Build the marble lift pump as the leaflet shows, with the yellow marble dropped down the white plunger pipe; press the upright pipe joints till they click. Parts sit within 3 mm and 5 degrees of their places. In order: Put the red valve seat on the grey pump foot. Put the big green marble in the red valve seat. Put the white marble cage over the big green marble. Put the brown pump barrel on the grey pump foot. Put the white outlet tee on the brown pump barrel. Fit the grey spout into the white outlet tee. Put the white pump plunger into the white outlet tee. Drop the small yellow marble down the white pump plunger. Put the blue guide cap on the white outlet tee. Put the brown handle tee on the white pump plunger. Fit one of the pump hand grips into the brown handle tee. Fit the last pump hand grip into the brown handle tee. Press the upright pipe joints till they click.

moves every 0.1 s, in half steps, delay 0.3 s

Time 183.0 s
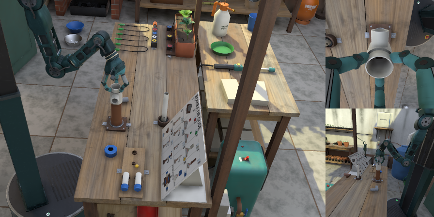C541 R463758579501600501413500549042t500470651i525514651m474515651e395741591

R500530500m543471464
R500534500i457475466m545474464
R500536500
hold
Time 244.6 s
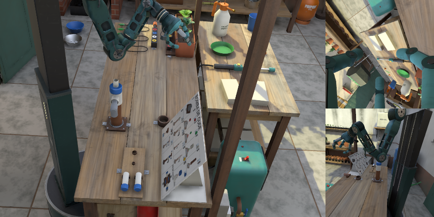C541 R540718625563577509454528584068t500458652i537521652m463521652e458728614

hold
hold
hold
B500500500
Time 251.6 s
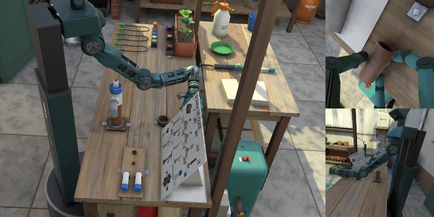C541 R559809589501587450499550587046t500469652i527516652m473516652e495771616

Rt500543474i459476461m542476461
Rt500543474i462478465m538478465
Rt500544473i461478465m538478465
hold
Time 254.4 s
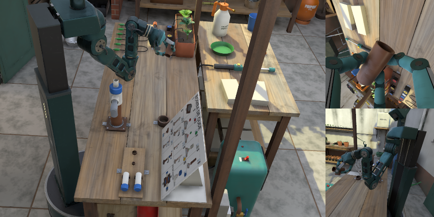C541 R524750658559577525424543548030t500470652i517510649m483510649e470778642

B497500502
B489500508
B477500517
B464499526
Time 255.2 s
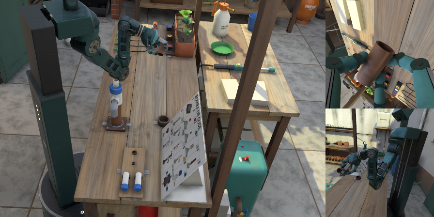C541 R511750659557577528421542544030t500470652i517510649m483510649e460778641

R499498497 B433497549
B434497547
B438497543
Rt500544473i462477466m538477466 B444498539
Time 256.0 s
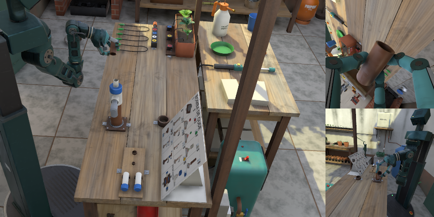C541 R448749650548577542412543522030t500470652i517510649m483510649e404778621

B493500501
B488500495
B476500490
B463500485
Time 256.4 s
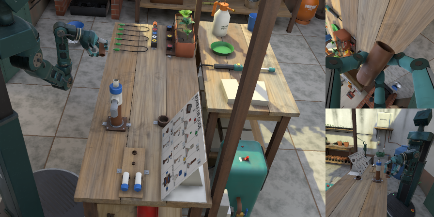C541 R437749647546577545411543517030t500470652i517510649m483510649e392778614

B452501479
B443501476
B437501475
R500500500500502500500 B434501474
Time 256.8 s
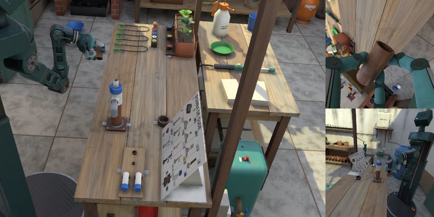C541 R433750637547577543412543520030t500470652i517510649m483510649e387778607

B433502472
B435502473
B439501476
B446501480
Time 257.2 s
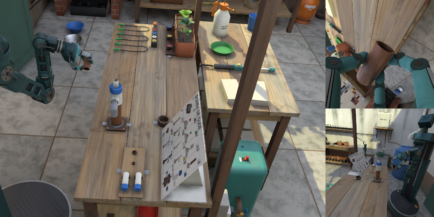C541 R421750612550577539414543527030t500470652i517510649m483510649e374778586

R503502503 B455501482
B465501486
R503502503 B477500492
B490500496
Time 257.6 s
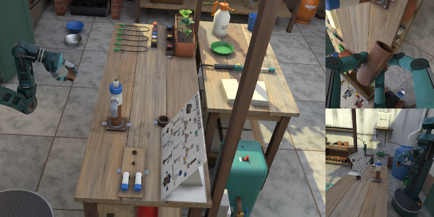C541 R408749589553577536416543533030t500470652i517510649m483510649e359777567

B499500494
Rt500544472i462477466m537477466 B503500486
B505500474
R501498496i462477466m537477466 B506500461
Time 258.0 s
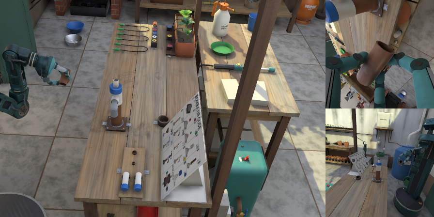C541 R403749582554577534417543535030t500470652i517510649m483510649e352777559

Ri462477466m537477466 B507500450
Ri462477466m537477466 B509500441
Ri462477466m537477466 B510499433
R503502499i462477466m537477466 B511499426
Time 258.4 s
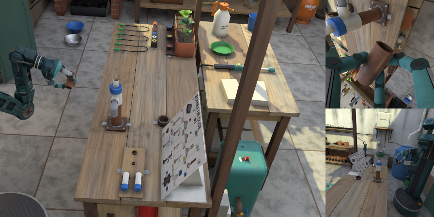C541 R412749575557577529420543542030t500470652i517510649m483510649e358777557

Ri462477466m537477466 B512499422
Ri462477466m537477466 B512499421
Ri462477466m537477466 B512499420
Ri462477466m537477466 B512499421
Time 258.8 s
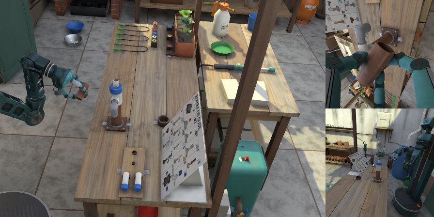C541 R429750555561577517430543557030t500470652i517510649m483510649e371777548

Ri462477466m537477466 B512499424
Ri462477466m537477466 B511499429
Ri462477466m537477466 B509499436
Ri462477466m537477466 B508499445
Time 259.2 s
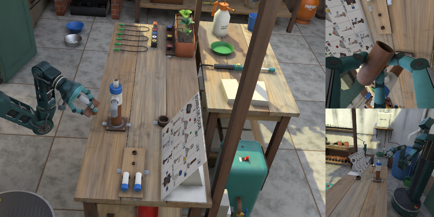C541 R443750528564577503445543572030t500470652i517510649m483510649e385778535

Ri462477466m537477466 B507500455
R499498502i463477467m537477467 B505500466
Ri463477467m537477467 B503500477
R499500504i463477467m537477467 B502500489
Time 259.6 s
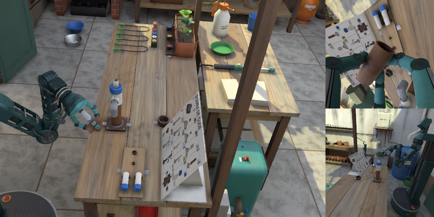C541 R449750505563577491459542581030t500470652i517510649m483510649e394778522

Ri463477467m537477467
Ri463477467m537477467
Ri463477467m537477467
Ri463476467m537477467
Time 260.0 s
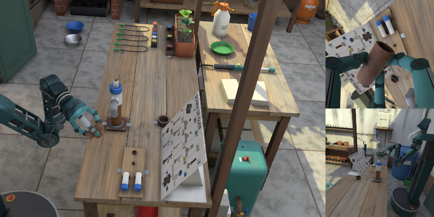C541 R450750498562577488464542583030t500470652i517510649m483510649e397777517

Ri463476467m537477467
Ri463476467m537477467
Ri463476467m537477467
Ri463476467m537477467
Ri463476467m537477467
Ri463476467m537477467
R503496514500494500500i463476467m537477467
R509490547501480498500i463476467m537477467
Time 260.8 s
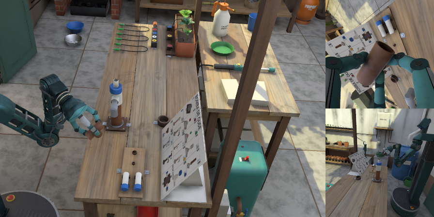C541 R450750499563577488464543583030t500470652i517510650m483510649e396778517

R513484581501466498500i463476467m537477467
R515478603501460498500i463476467m537477467
R516476612498456499500i463476467m537477467
R517474614494456498500i463476467m537477467
R517476614492456499500i463476467m537477467
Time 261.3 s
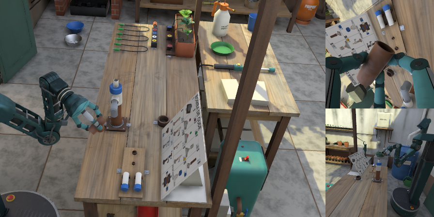C541 R452748508564577496454543578030t500470652i517510650m483510649e397776520

R515476618490458498500i463476467m537477467
R517474619484462496500i463476467m537477467
R516474621479466498500i463476467m537477467
R515476620472468500500i463476467m537477467
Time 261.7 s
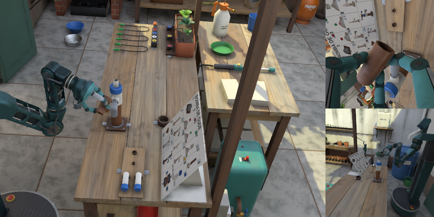C541 R455743532563577513432546558030t500470652i517510650m483510649e398772530

R515478618465472501500i463476467m537477467
R515484609461476502500i463476466m537477467
R512494593461482502500i463476466m537477467
R509504568468488500500i463476466m537477467
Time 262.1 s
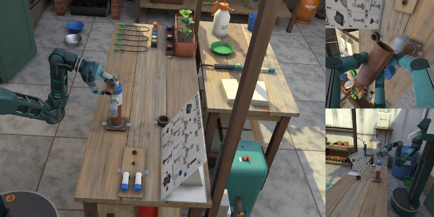C541 R459738558559579517421553531030t500470652i517510650m483510649e397765543

R506510539478494500500i463476466m537477467
R502510516489496500500i463476466m537477467
R500506504i463476466m537477467
Ri463476466m537477467
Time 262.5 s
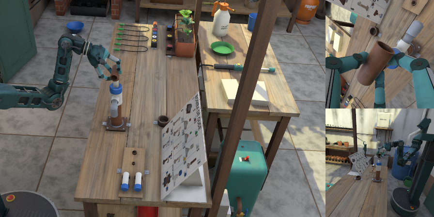C541 R461736577556582502418556505030t500470652i517510650m483510649e394758555

Ri463476466m537477467
Rt500544471i463476466m537476467
R500502500i463476466m537476467
R500506500501500498500i463476466m537476467
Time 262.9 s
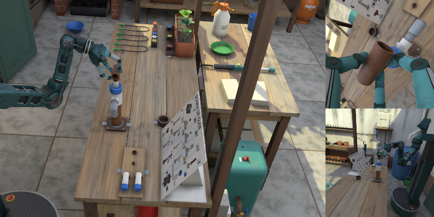C541 R461738579556583499417556501030t500470652i517510650m483510649e393758556

R499512502i463476467m537476467
R497516501i463476467m537476467
R497520501i463476467m537476467
R498522499i463476467m537476467
R500524500i463476467m537476467
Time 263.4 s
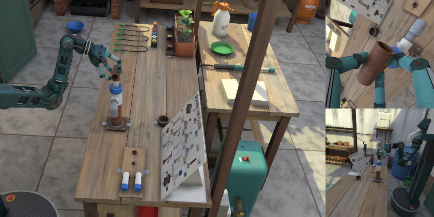C541 R461739580557582500418557501030t500470652i517510650m483510650e392759555

R500524500i463476467m537476467
R498522499i463476467m537476467
R498522499i463476467m537476467
R500530500i463476467m537476467
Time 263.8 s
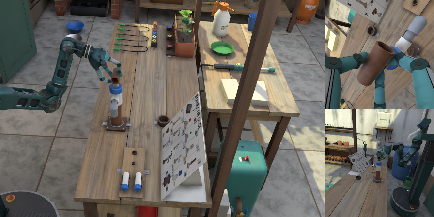C541 R461744580557582500418557501030t500470652i517510650m483510650e390762553

R502538501i463476467m537476467
R504542501t500543474i461478464m539478464
R506546502
R506548502
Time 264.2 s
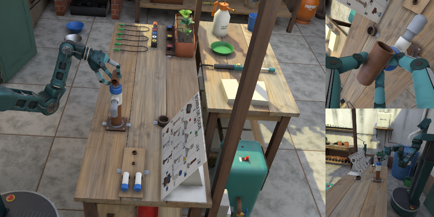C541 R461746579559581501419559501030t500469652i517510649m483510649e389764552

hold
R507548503495500507500
hold
hold
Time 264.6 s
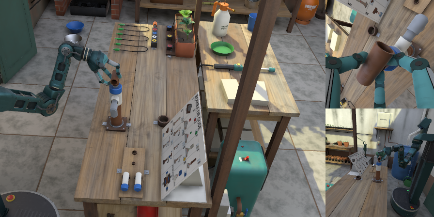C541 R460746579560580501420560502030t500469652i517510649m483510649e388765552

R508540501
R508534501
R507526503
R506518502t500535483i468482476m531482476
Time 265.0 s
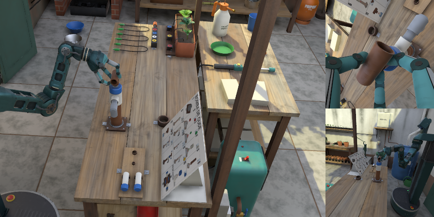C541 R460746579560580501420560502030t500469652i517510649m483510649e388765552

R506510502t500513496i488493494m512493494
R504504500t500499500i500500501m500500501
R504502500t500499500i501501500m499501500
R503498499t500499500i502501500m498501500
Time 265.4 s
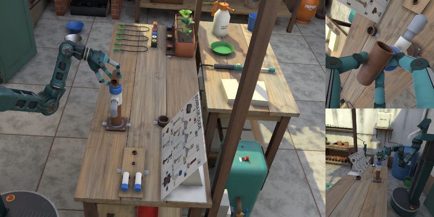C541 R460746580558581500419558501030t500469652i517510649m483510649e389764553

Rt500500499i502501499m498501499
Rt500496500i507504501m493504501
Rt500490500i516509502m484509502
Ri517510502m482510502
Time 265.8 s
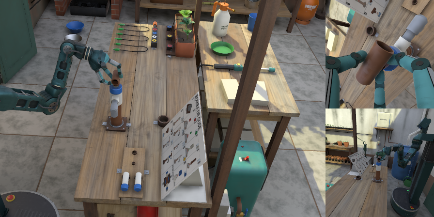C541 R461746580557582500418557501035t500466653i519511650m482511650e390764553

Rt500497500i510506502m489506502
Rt500502500m496502501
Rt500503500
hold
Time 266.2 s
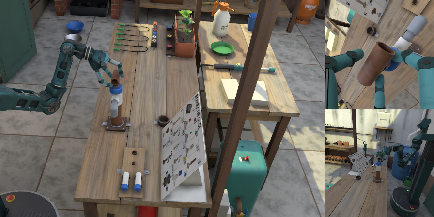C541 R461745579557582500418557501060t500457652i531518651m469518651e390763553

R497498501
R486482497502500501500
R473464491505502498500t500503500i497498500m502499500
R469460475516506498500t500508500i493496500m507496500
R471468454527510496500t500506500i496498500m504497500
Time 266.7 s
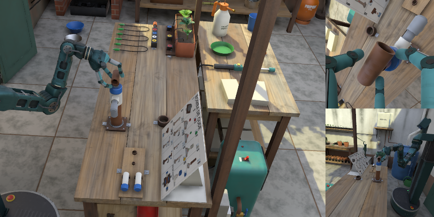C541 R461745580557582500418557501065t500459652i535520653m465520652e390763553

R481486419540516497500t500511497i486492495m515492496
R490504395546524497500t500502500i498499500m501499500
R501522380546530499500t500503501i497498501m503498501
R508534376540536503500t500508498i490494497m511494497
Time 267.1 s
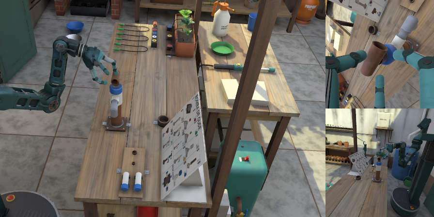C541 R455738575559580507419558510054t500465652i531518653m469518652e390763553

R516546379531538508500t500526488i469482482m532482482
R523554384524540510500t500503499i496498499m504498499
R530560387520542508500t500491504i511507505m488507505
R536564389519544507500t500485507i518510509
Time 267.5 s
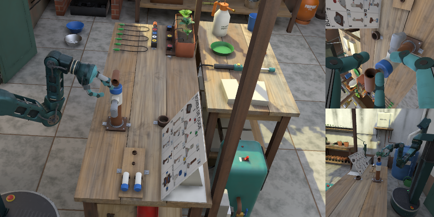C541 R455741551563575520426550544039t500472652i524514652m476514652e394771539

R539566393518544509500
R542568396516544513500
R545572399517546517500
R545576404516546524500
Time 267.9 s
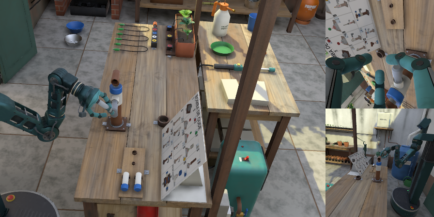C541 R461753527563576514441536572034t500473652i521512651m479512651e394778523

R546580406515544532500
R548582412513542538500
R547580420510538540500
R545576425508534544500
